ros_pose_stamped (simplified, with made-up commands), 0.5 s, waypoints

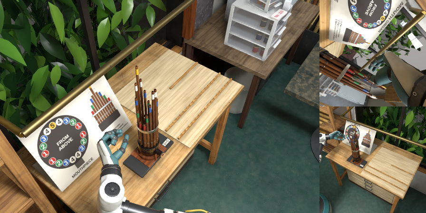R 465 -535 292, -40 -92 -3, 92 -40 -1, 12, tips 15 33 124, 24 61 126, 6 60 125, -10 41 66, -21 39 59. Base. Camera 254 28 1136, 9 -64 -76, -99 -15 0
pose: {position: {x: 0.4648, y: -0.5353, z: 0.2918}, orientation: {x: 0.599, y: 0.396, z: -0.584, w: 0.379}}
gripper: {position: 0.0124}
thumb: {thumb_x: 0.0151, thumb_y: 0.0331, thumb_z: 0.1243}
index: {index_x: 0.0238, index_y: 0.0606, index_z: 0.1255}
middle: {middle_x: 0.0063, middle_y: 0.0604, middle_z: 0.1251}
ring: {ring_x: -0.0095, ring_y: 0.0405, ring_z: 0.0656}
little: {little_x: -0.0215, little_y: 0.0392, little_z: 0.0594}
base: {forward: 0.0000, left: 0.0000, turn_left: 0.000}

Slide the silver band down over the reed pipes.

pose: {position: {x: 0.4626, y: -0.5365, z: 0.2919}, orientation: {x: 0.599, y: 0.395, z: -0.584, w: 0.379}}
gripper: {position: 0.0120}
thumb: {thumb_x: 0.0150, thumb_y: 0.0330, thumb_z: 0.1243}
index: {index_x: 0.0237, index_y: 0.0601, index_z: 0.1255}
middle: {middle_x: 0.0063, middle_y: 0.0604, middle_z: 0.1257}
ring: {ring_x: -0.0095, ring_y: 0.0405, ring_z: 0.0657}
little: {little_x: -0.0213, little_y: 0.0392, little_z: 0.0595}
base: {forward: 0.0290, left: 0.0201, turn_left: -0.057}
